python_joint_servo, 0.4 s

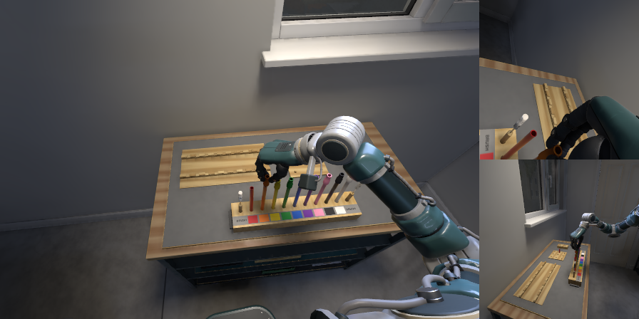R joints 13 51 -13 129 67 -76 -7, 422 -145 237, 2 7 -100, 65 76 6, 3, tips 15 37 124, 24 57 126, 6 54 125, -10 43 56, -22 42 51. Torso joints 821. Base. Head -10 52. Camera 127 -17 716, 60 -11 -79, -17 -98 0
arm.servo_j([0.236, 0.884, -0.221, 2.260, 1.173, -1.326, -0.115])
arm.gripper.move(0.003)
arm.move_thumb(0.015, 0.037, 0.124)
arm.move_index(0.024, 0.057, 0.126)
arm.move_middle(0.006, 0.054, 0.125)
arm.move_ring(-0.010, 0.043, 0.056)
arm.move_little(-0.022, 0.042, 0.051)
torso.move(0.821)
base.move(0.000, 0.000, 0.000)
head.move(-0.176, 0.908)

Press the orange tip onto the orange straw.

arm.servo_j([-0.052, 0.876, -0.027, 2.290, 1.212, -1.071, -0.297])
arm.gripper.move(0.000)
arm.move_thumb(0.017, 0.049, 0.120)
arm.move_index(0.022, 0.048, 0.123)
arm.move_middle(0.005, 0.049, 0.122)
arm.move_ring(-0.011, 0.042, 0.056)
